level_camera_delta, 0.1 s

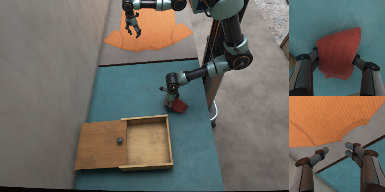R -189 861 1070, 0 100 0, 84 0 -54, 42, tips 0 -30 146, 12 29 147, -12 29 147. L 47 996 547, -1 100 -1, 58 1 81, 47, tips 0 34 146, 12 -30 147, -12 -30 147. Base. Camera 1013, -11 85 52, 99 13 0

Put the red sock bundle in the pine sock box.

R500500500500500500499t500500500i500500500m500499500 L500501500500500500486t500494498i500510498m500510498 B500500500
